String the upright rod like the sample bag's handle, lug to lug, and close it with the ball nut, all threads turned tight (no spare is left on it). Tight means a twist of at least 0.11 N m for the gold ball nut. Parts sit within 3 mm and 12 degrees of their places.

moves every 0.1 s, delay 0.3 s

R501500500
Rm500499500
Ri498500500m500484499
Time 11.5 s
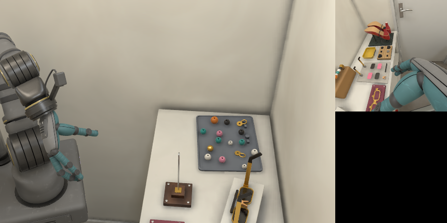C540 R458660404579561505475540412081t513490603i518589604m503590605e389652488

Ri496500500m500463488
Ri496500500m501453468
Ri497500500m502464463
Rm501483472
hold
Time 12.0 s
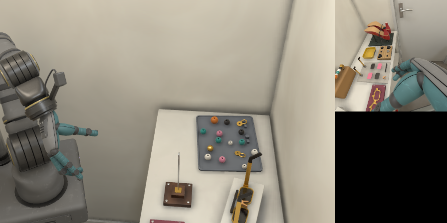C540 R458660404579561505475540412069t513490603i515589604m504553593e388652488

Rm500498494
Rm500500496
B500503495
B501510482
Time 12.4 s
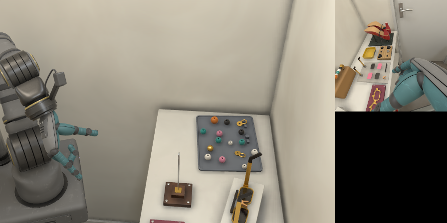C540 R458660404579561505475540412061t513489603i513589604m505536565e388652488

B502520464
B504529448
B504536437
B505538432
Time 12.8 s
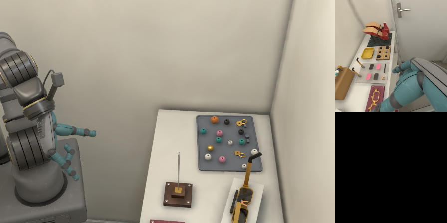C540 R456660404579561503472540413061t513489603i513589604m505537563e389652490

B505537434
B505532441
B503525454
R501500497 B501516471
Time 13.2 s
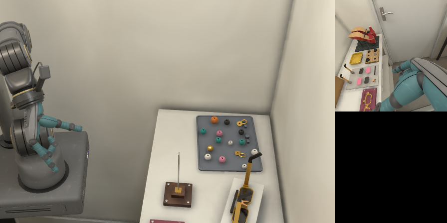C540 R444659410578561486455540420061t513489603i513589604m505537563e397652508

B500507488
hold
hold
hold
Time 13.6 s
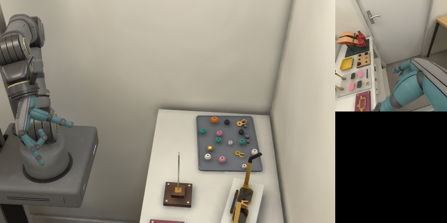C540 R440659413576561479447540425061t513489603i513589604m505537563e401652514

hold
hold
hold
R502500498
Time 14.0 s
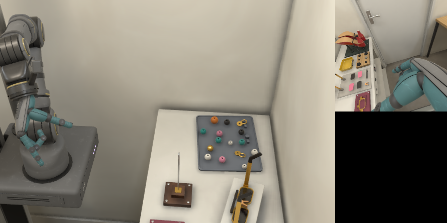C540 R440659412576561479447540425061t513489603i513589604m505537563e401652514

R506501493498499501500
R514503484496497502500
R523505474493494504500
R535506466490488507500
R550503466487481510500
R565498475487473511500
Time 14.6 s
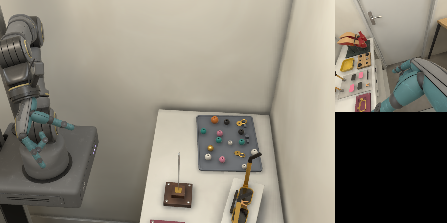C540 R443660409576562479449536422061t513489603i513589604m505537563e402650512

R578494492490466510500e491479453
R587493509492462509500e490481449
R594494524494459509500e494483447
R600497536494457510500e504485446
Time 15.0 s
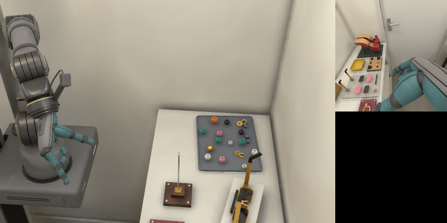C540 R460660401572568489467521408061t513489603i513589604m505537563e401643500

R603500549493456510500e514488447
R604504562492455510500e524491452
R601507574491456509500e533495459
R596511585490456508500e540498468
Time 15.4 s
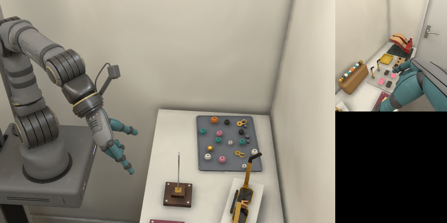C540 R485659408565575512503514401061t513489603i513589604m505537563e400639487

R587514593490458507500
R576516597489460506500
R563517597489464505500
R551517593490468504500e539508502
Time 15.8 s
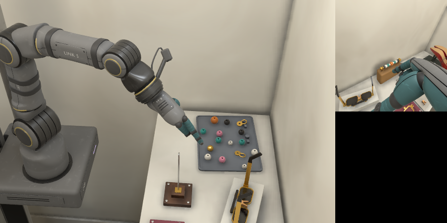C540 R516662431546583531547507412061t513489603i513589604m505537563e409637473

R539515584492473503500e534508507
R529513572493477502500e528508510
R519510555494483501500e520506509
R511507536496489500500e512504507
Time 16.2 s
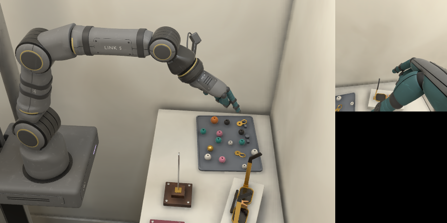C540 R536668464526590535579502438061t513489603i513589604m505537563e425639470

R505504519498494500500
hold
R501500502
hold
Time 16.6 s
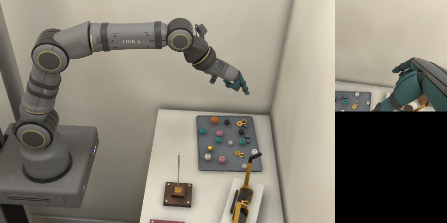C540 R541671478520592534587500450061t513489603i513589604m505537563e430640473

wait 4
R500499498
hold
hold
hold
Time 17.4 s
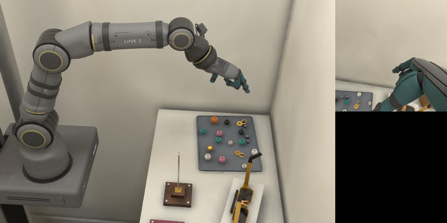C540 R541671480519592534588500452061t513489603i513589604m505537563e431641473

hold
R500502499
R500506499e500506500
R501513499e500513500
R501521499e501521500
R501529500e500525500
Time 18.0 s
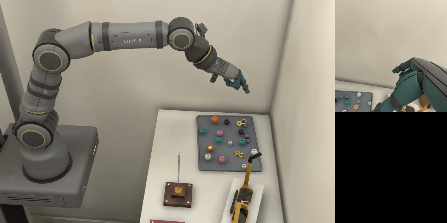C540 R541671479519592534588500452061t513489603i513589604m505537563e431641473

R500533500e499527500
R500532500e499528500
R500529499e500528500
R500528499e500528500
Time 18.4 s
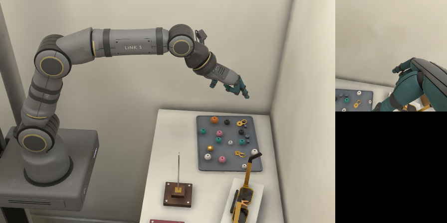C540 R541678479519592534588500452061t513489603i513589604m505537563e431648473

R500528499e500528500
R500528499e500528500
R500527499e500528500
R500527499e500528500
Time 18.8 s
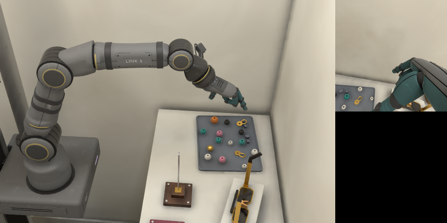C540 R541688479519592534588500452061t513489603i513589604m505537563e430657473

R500527500e500528500
R500527500e500528500
R500527500e500528500
R500526499e501528500
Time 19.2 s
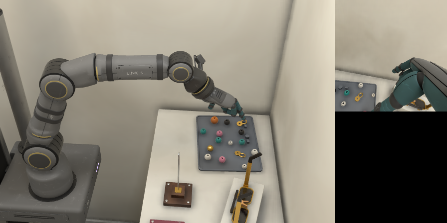C540 R541695479519592534588500452061t513489603i513589604m505537563e430663473

R500522499e501529500
R500516499e501523500
hold
hold
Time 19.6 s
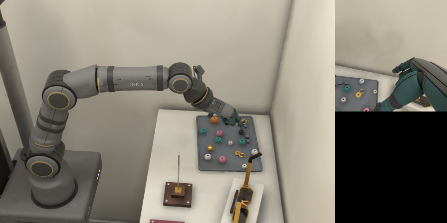C540 R541704479519592534588500452061t513489603i513589604m505537563e430672473

hold
hold
R503506500t500502501i500498501
R507514502t500507501i500493501
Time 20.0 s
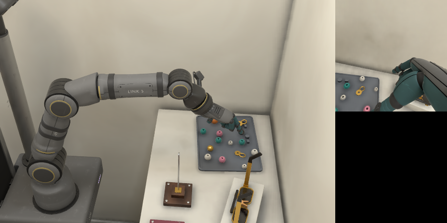C540 R541708479519592534588500452061t513489603i513589604m505537563e431678473

R512526504501501500500t500510498i499489496
R516536505501502500500t500512494i500488492
R520546506i500491489
R523552507500502500500
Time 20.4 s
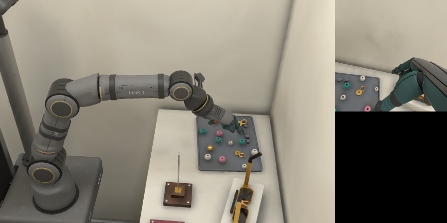C540 R542710479519592534587500452055t513492604i513584606m505537563e431678473

R523553508500502500500t497498492i500497494
R522550508500502500500
R517540506t499498489i500498497
R513530505500501500500t499501493
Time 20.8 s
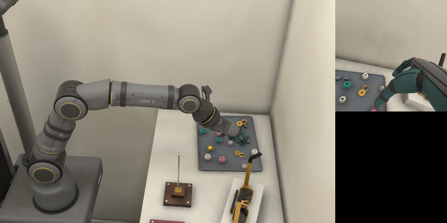C540 R549724482519592534586500450033t513509607i513572595m505537563e436680474

R507518502t500502500i500497499
Rt500507500i501493498m501500498
Rt500502498i499500500m501500500
Rt500500497i500503501
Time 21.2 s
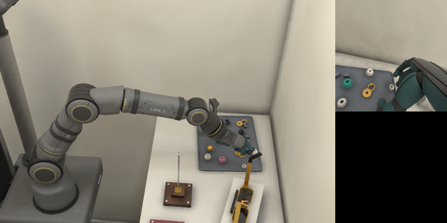C540 R554737484520592534586500448034t513507593i513570592m505537563e443684475

Rm500500501
Ri500502500
R501501500
R504506505
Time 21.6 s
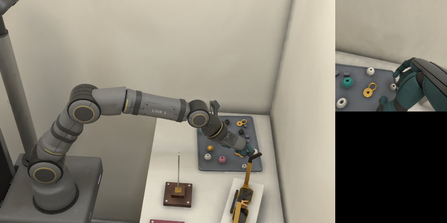C540 R554738484520592534586500448031t513510592i513569592m506537562e444684475

R507512510
R510521516
R511527518
R509528516
R507525511
